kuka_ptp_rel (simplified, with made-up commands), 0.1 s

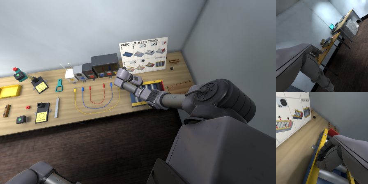R joints 21 7 55 -16 -106 141, 407 -416 79, -1 0 -100, -83 -56 1, 22, tips 15 27 125, 22 63 126, 5 65 125, -12 43 56, -28 40 51. L joints 20 10 80 -54 -109 75, 436 495 296, -26 37 -89, 11 -91 -41, 96, tips 15 12 123, 26 -105 124, 5 -106 125, -16 -106 122, -40 -102 103. Torso joints 636. Base. Head -60 68. Camera 189 -49 924, 19 -32 -93, -87 -50 0

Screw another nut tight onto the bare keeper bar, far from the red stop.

R: PTP_REL {A1 -0.21, A2 -0.09, A3 0.27, A4 -0.52, A5 0.29, A6 -0.93}
R: GRIP(6.7)
R: SET_thumb({thumb_x 0.4, thumb_y -6.8, thumb_z 1.9})
R: SET_index({index_x 0.0, index_y 3.0, index_z 1.0})
R: SET_middle({middle_x 0.0, middle_y 3.0, middle_z 1.0})
L: PTP_REL {A1 0.05, A2 -0.02, A3 -0.06, A4 -0.01, A5 0.01, A6 0.01}
